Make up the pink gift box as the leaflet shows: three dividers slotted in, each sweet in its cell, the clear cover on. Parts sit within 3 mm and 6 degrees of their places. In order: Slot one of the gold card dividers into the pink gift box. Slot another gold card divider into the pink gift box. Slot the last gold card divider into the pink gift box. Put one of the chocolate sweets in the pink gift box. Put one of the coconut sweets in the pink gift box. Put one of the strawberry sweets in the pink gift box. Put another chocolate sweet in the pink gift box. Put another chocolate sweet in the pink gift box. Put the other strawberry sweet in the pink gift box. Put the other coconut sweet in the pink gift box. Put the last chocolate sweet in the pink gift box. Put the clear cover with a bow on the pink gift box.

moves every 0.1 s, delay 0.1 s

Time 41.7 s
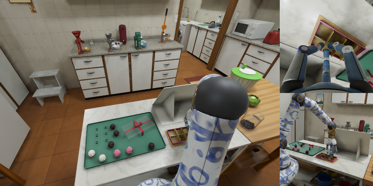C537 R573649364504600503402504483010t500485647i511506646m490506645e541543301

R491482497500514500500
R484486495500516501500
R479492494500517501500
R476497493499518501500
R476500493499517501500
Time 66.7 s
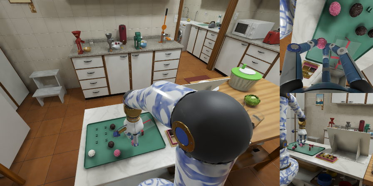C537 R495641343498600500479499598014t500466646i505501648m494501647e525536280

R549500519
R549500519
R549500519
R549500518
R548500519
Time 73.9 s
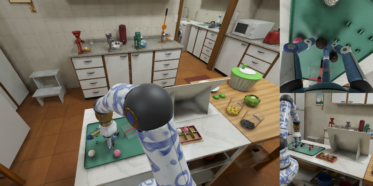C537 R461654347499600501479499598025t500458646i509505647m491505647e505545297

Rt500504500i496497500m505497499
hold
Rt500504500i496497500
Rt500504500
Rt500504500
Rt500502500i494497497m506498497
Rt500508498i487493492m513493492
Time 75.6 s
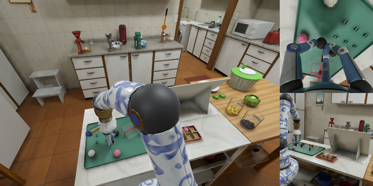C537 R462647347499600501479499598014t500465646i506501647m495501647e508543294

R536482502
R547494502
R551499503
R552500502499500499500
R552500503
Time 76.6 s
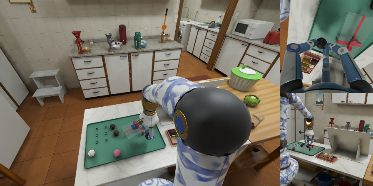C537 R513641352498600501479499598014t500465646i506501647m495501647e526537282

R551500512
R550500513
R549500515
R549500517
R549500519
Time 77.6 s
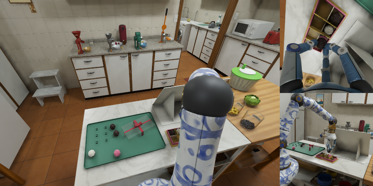C537 R567641370498600500479500598014t500465646i506501647m495501647e535543302

R524511510
R515511506
R507506503
hold
R499500500
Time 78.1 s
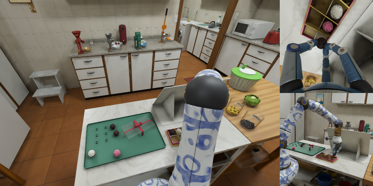C537 R577646374498600500479499598014t500465646i506501647m495501647e540548311

hold
hold
hold
R500506499
R500512499
R500514499
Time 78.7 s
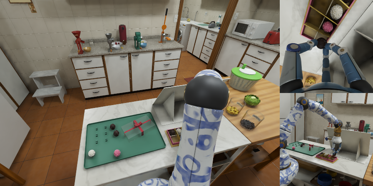C537 R577647374499600500479499598014t500465646i506501647m495501647e540548311

R500513499
R500510500
R500507500
R500504500
hold
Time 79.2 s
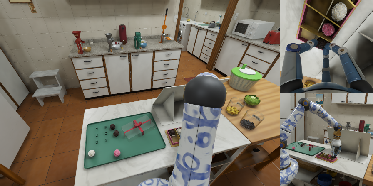C537 R577653374499600500479499598014t500465646i506501647m495501647e541550314

hold
hold
Rt500491500i503504500m497504500
Rt500490500
Rt500489500i503504500m497504500
Rt500496500i501502500
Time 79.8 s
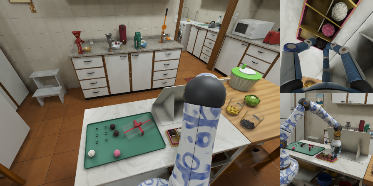C537 R577654374499600500479499598023t500457646i508504647m493504647e541550314

Rt500502501
Rt500504501
hold
hold
hold
R500491500
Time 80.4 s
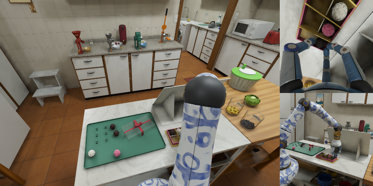C537 R577654374499600500479499598025t500458647i509505647m492505647e541550314

R499480500
R493471498
R484468496
R468478493
R455491491
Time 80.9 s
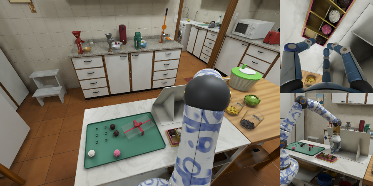C537 R574642373499600501479499598025t500458647i508505647m492505647e538546308

R448498490
R447500489
R447500489
R447500490
R447500492
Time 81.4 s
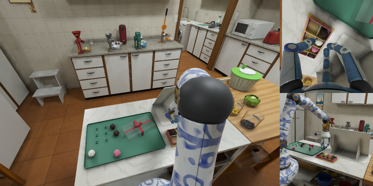C537 R546640367499600501479499598025t500458647i508505647m492505647e530540296

R447500494
R447500497500500500500
R447500500
R446499503
R447500506
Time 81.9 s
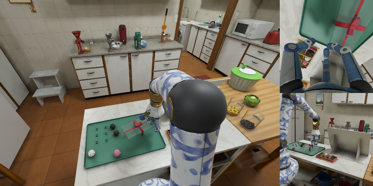C537 R516640364500600501479499598025t500458647i508505647m492505647e524539292

R447500509
R447500512e478509514
R448500513
R449500515
R449500515
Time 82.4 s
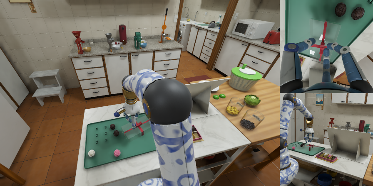C537 R487640369500600500479500598025t500458647i508505647m492505647e513543300

R450502515
R455509513
R464516511
R477517507
R488515504
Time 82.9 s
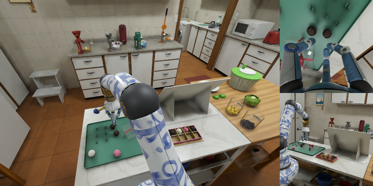C537 R461644376500600500479500598025t500458647i508505647m492505647e500553310

R495509502
hold
hold
hold
R501507499
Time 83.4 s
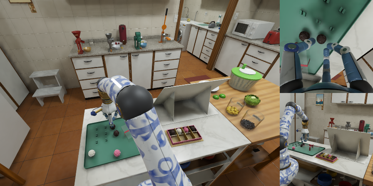C537 R458648377499600500479500598025t500458647i508505647m492505647e498556312

R501514498
R501515499
R501512499
hold
R500501500
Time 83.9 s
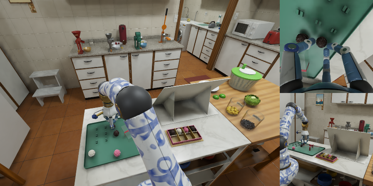C537 R458654376499600500479500598025t500458647i508505647m492505647e497557313

hold
hold
Rt500503500i497498500m503498500
Rt500505500i495497500m505497500
R500500500t500505500
Rt500505500
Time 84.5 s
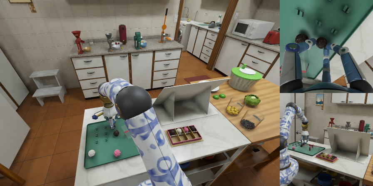C537 R458654376499600500479500598019t500462647i507503648m493504648e497557313

Rt500502500
Rt500506498i490495494m510495494
Rt500512496i483491489m517491489
Rt500516495i478488484m521488484
Rm521489485
Rt500515495
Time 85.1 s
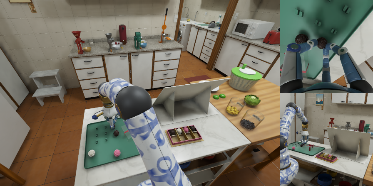C537 R458654376499600500479500598014t500466646i505502647m495501647e497557313

R500499500
R500496500
R500491500
R500485500
R502479499
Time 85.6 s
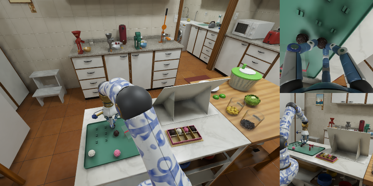C537 R458652376499600500479499598014t500466646i505502647m495501647e497557313

R507472497
R514468494
R529478486
R541491480
R547498478
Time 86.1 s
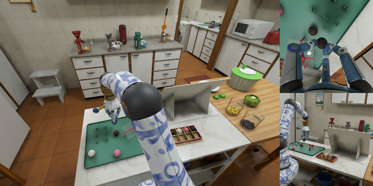C537 R465639373499600501479499598014t500466646i505502647m495501647e504549306

R548500478
R548500480
R549500481
R550500483
R551500486
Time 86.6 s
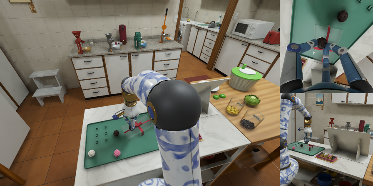C537 R491639362498600501479499598014t500466646i505502647m495501647e518540293

R551500490
R551500492
R552500495
R552500497
R552500499
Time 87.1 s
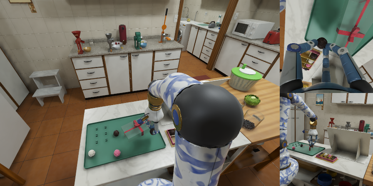C537 R520639357498600501479499598014t500466646i505502647m495501647e527537285

R551501500
R544507500
R535514499
R524516500
R514513500
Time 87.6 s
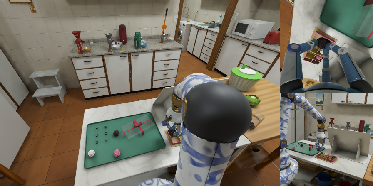C537 R545642357499600501479499598014t500466646i505502647m495501647e531538288

R506507500500500500500
R502502500
hold
R500500500
R500501500
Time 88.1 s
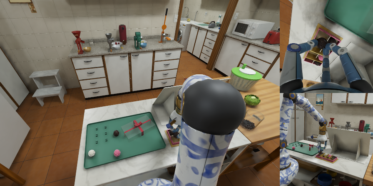C537 R549646357499600501479499598014t500466646i505502647m495501647e531538291

R499506499
R499511499
R500512499
R500512499
R500511500
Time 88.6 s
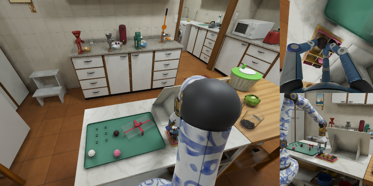C537 R549650356499600501479499598014t500466646i505502647m495501647e531539293

R500508500
R500504500
hold
hold
Rt500494500i496499497m504500497
Rt500490500i504503500m497504500
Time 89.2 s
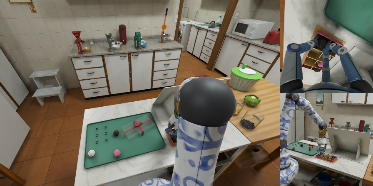C537 R549653356499600501479499598014t500466646i505502647m495501647e531540295

Rt500490500m497504500
Rt500494500i502503500
Rt500500501
Rt500503501
hold
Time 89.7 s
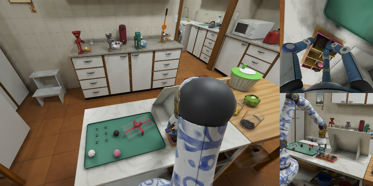C537 R549653356499600501479499598026t500456646i509505647m492505647e531540295

hold
hold
R500492500
R499483500
R493475498
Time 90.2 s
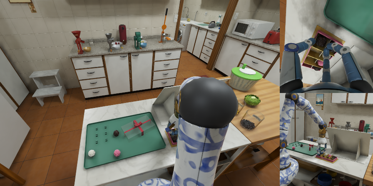C537 R549651356499600501479499598024t500459647i509505647m492505647e531540294

R484473496
R469482492
R457493489
R452498488
R452500488
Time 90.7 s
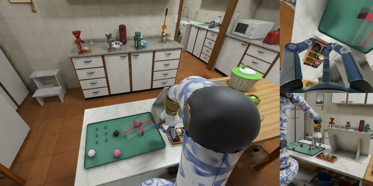C537 R533642352499600501479499598024t500459647i509505647m491505647e530537283

R452500488
R451500488
R451500488
R451500488
R451500488
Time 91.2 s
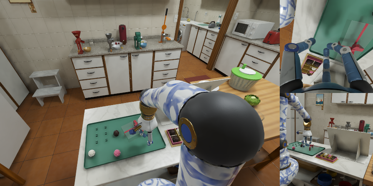C537 R506642345499600501479499598024t500459647i509505647m491505647e527536279

R451500488500500500500
R452500488
R453501488500500501500
R459507489
R467512492
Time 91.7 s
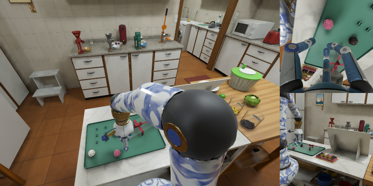C537 R480642338500600501479499598024t500459647i509505647m491505647e522537281

R477513495
R487511497
R494507498
hold
hold
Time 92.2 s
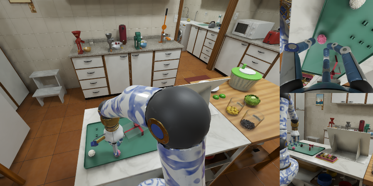C537 R471648336499600501479499598024t500459647i509505647m491505647e516539286

hold
R501507500
R501514500
R500515500
R500512500
